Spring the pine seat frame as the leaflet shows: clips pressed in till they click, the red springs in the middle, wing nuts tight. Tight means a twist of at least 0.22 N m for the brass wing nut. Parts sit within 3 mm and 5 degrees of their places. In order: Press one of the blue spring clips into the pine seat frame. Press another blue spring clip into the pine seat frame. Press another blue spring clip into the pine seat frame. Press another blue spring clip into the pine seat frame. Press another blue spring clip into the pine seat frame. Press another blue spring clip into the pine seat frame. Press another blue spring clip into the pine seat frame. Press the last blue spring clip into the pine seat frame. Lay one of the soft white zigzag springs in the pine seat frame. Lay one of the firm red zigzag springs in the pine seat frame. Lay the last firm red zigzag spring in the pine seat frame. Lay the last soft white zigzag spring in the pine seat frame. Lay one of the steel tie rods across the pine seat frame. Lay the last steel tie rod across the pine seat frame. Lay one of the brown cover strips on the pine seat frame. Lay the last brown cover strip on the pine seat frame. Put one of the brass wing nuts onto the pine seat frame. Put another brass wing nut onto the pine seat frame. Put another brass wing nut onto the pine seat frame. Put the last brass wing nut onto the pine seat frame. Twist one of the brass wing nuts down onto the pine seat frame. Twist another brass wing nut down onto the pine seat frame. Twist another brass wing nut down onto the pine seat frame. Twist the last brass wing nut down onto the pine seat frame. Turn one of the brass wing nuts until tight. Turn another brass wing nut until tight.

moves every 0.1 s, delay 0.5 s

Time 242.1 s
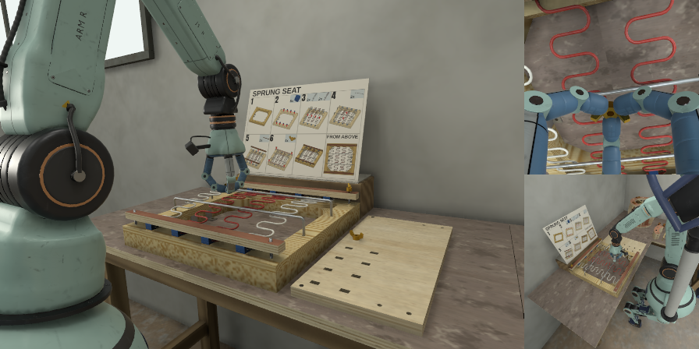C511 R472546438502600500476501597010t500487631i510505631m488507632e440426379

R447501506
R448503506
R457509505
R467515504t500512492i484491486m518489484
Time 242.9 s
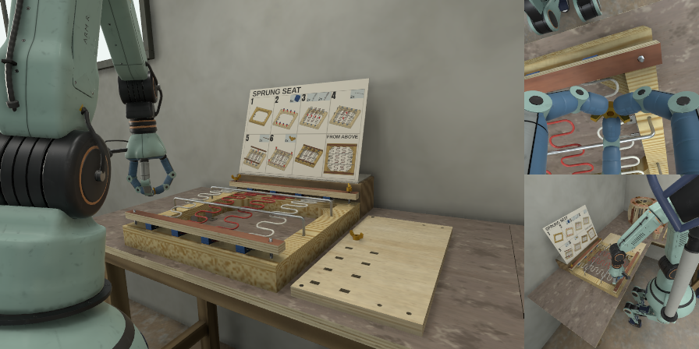C511 R426547442502600499483501599010t500487631i510505631m488507632e437426380

hold
R500500500
hold
R499500499
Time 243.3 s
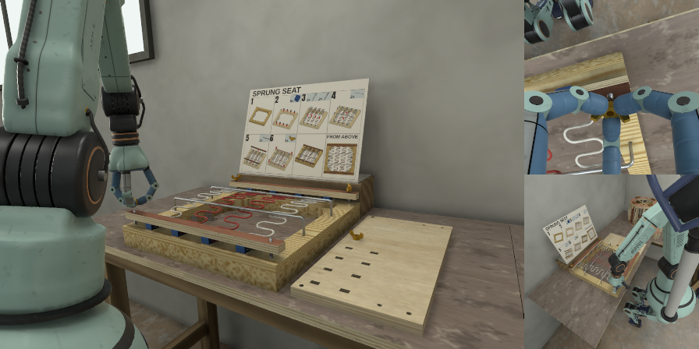C511 R419554443501600499483501599010t500487631i510505631m488507632e435428387

R499501498
R499503498
R499504499500500501500
R500504500
R500504500500502500500
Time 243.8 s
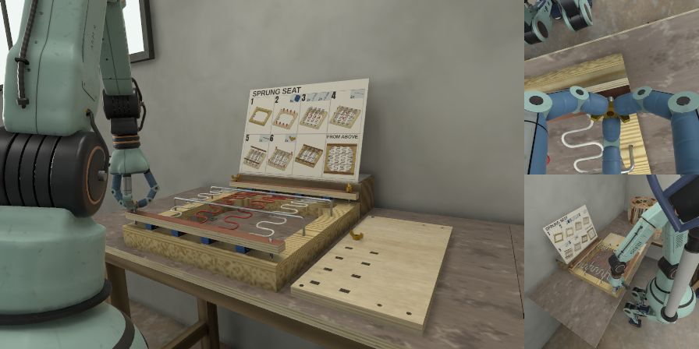C511 R419555443500600499483501599010t500487631i510505631m488507632e435428387

R500504500500505500500
R500504500500508500500t500512491i483491486m519489483
R500504500500510500500t500513491i482491485m520488482
R500503500499509500500
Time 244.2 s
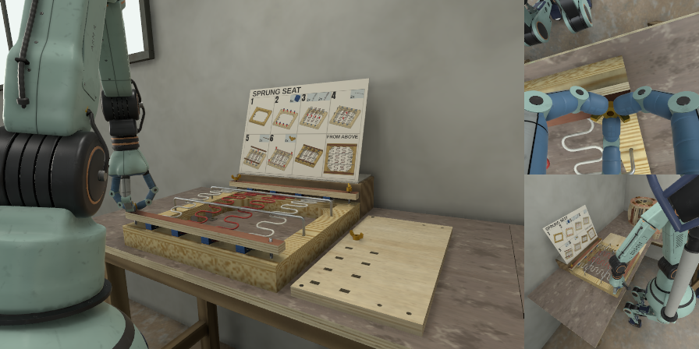C511 R419556443500600499483500599010t500487631i510505631m487507632e435428387

R500501500499506500500t500514490i481490484m520487481
R500499500
R500498500
hold
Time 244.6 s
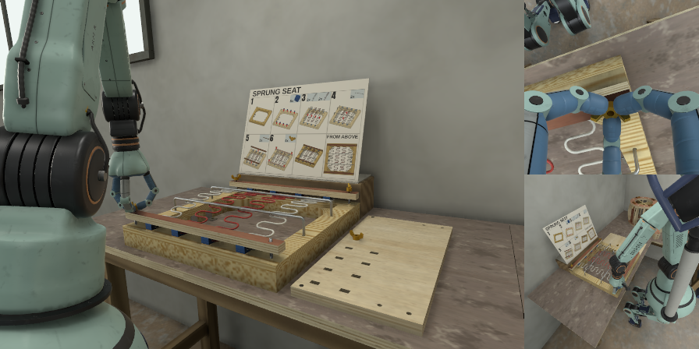C511 R419556443500600500492500600010t500487631i510505631m488507631e435428387

Rt500513490i482491485m519488482
hold
R500500500
hold
